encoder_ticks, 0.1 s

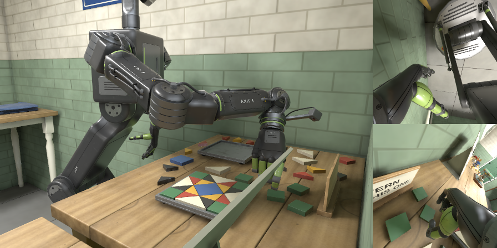R joints 61 31 -68 77 36 -115 128, 533 -297 852, 0 0 -100, -6 -100 0, 28, tips 16 17 107, 16 77 107, 6 43 75, -10 40 66, -22 39 60. L joints -60 3 -2 141 0 -108 26, -62 193 755, -86 -22 -46, -38 -32 87, 96, tips 15 12 123, 21 -106 124, 4 -106 125, -13 -107 122, -28 -104 102. Torso joints 422. Base. Camera 478 -936 1135, -25 95 -21, 97 26 0
2748,2403,1278,2921,2461,735,3499,28,16,17,107,16,77,107,6,43,75,-10,40,66,-22,39,60,1362,2080,2023,3653,2048,821,2344,96,15,12,123,21,-106,124,4,-106,125,-13,-107,122,-28,-104,102,422,0,0,2048

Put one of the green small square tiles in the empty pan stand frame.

2744,2398,1278,2911,2458,741,3500,28,16,17,107,16,77,107,6,43,75,-10,40,66,-21,39,60,1362,2080,2023,3653,2048,821,2344,96,15,12,123,21,-106,124,4,-106,125,-13,-107,122,-28,-104,102,422,0,0,2048
